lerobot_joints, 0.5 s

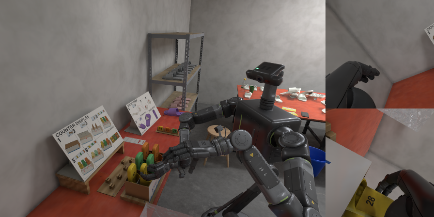R joints 70 15 -97 86 -16 -65 18, 629 -12 170, 85 -48 -21, 50 87 1, 42, tips 16 19 124, 24 76 125, 7 76 125, -10 38 59, -22 42 51. L joints 61 53 -29 122 41 -76 40, 531 256 425, 57 -6 -82, -82 9 -57, 96, tips 15 12 123, 21 -106 124, 4 -106 125, -13 -107 122, -28 -104 102. Torso joints 320. Base. Camera 693 761 867, -18 -90 -40, -98 19 2
{"right_j1.pos": 70.0, "right_j2.pos": 14.8, "right_j3.pos": -96.8, "right_j4.pos": 85.5, "right_j5.pos": -16.3, "right_j6.pos": -65.1, "right_j7.pos": 18.5, "right_grip.pos": 44, "right_thumb_x.pos": 15.6, "right_thumb_y.pos": 18.9, "right_thumb_z.pos": 124.2, "right_index_x.pos": 24.0, "right_index_y.pos": 76.1, "right_index_z.pos": 125.0, "right_middle_x.pos": 6.6, "right_middle_y.pos": 75.7, "right_middle_z.pos": 124.7, "right_ring_x.pos": -10.0, "right_ring_y.pos": 37.7, "right_ring_z.pos": 58.7, "right_little_x.pos": -22.0, "right_little_y.pos": 41.8, "right_little_z.pos": 50.9, "left_j1.pos": 61.1, "left_j2.pos": 53.4, "left_j3.pos": -28.7, "left_j4.pos": 121.8, "left_j5.pos": 41.0, "left_j6.pos": -76.4, "left_j7.pos": 39.7, "left_grip.pos": 100, "left_thumb_x.pos": 15.1, "left_thumb_y.pos": 12.0, "left_thumb_z.pos": 123.1, "left_index_x.pos": 21.1, "left_index_y.pos": -105.7, "left_index_z.pos": 124.2, "left_middle_x.pos": 4.0, "left_middle_y.pos": -106.2, "left_middle_z.pos": 125.3, "left_ring_x.pos": -12.5, "left_ring_y.pos": -106.9, "left_ring_z.pos": 121.5, "left_little_x.pos": -28.1, "left_little_y.pos": -104.4, "left_little_z.pos": 102.2, "t1.pos": 319.6, "forward.pos": 0.0, "left.pos": 0.0, "turn_left.pos": 0.0}

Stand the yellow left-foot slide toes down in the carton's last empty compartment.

{"right_j1.pos": 67.9, "right_j2.pos": 14.1, "right_j3.pos": -97.6, "right_j4.pos": 82.5, "right_j5.pos": -19.0, "right_j6.pos": -63.6, "right_j7.pos": 20.7, "right_grip.pos": 28, "right_thumb_x.pos": 17.4, "right_thumb_y.pos": 46.6, "right_thumb_z.pos": 117.1, "right_index_x.pos": 22.6, "right_index_y.pos": 62.0, "right_index_z.pos": 122.2, "right_middle_x.pos": 6.1, "right_middle_y.pos": 63.5, "right_middle_z.pos": 121.5, "right_ring_x.pos": -10.0, "right_ring_y.pos": 37.7, "right_ring_z.pos": 58.9, "right_little_x.pos": -21.7, "right_little_y.pos": 41.9, "right_little_z.pos": 50.8, "left_j1.pos": 61.2, "left_j2.pos": 53.4, "left_j3.pos": -28.7, "left_j4.pos": 121.7, "left_j5.pos": 41.0, "left_j6.pos": -76.4, "left_j7.pos": 39.6, "left_grip.pos": 100, "left_thumb_x.pos": 15.1, "left_thumb_y.pos": 12.0, "left_thumb_z.pos": 123.1, "left_index_x.pos": 21.1, "left_index_y.pos": -105.7, "left_index_z.pos": 124.2, "left_middle_x.pos": 4.0, "left_middle_y.pos": -106.2, "left_middle_z.pos": 125.3, "left_ring_x.pos": -12.5, "left_ring_y.pos": -106.9, "left_ring_z.pos": 121.5, "left_little_x.pos": -28.1, "left_little_y.pos": -104.4, "left_little_z.pos": 102.2, "t1.pos": 319.6, "forward.pos": 0.0, "left.pos": 0.0, "turn_left.pos": 0.0}
